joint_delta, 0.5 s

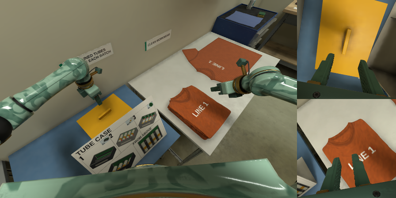R joints 26 76 -43 119 67 -58 51, 442 -359 321, 57 13 -81, 20 -98 -2, 22. L joints 51 36 -59 87 95 -113 32, 475 233 249, 1 -1 -100, -72 -70 0, 46. Torso joints 557. Base. Camera 90 -6 765, 58 -5 -81, -8 -100 0

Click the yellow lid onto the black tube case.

done
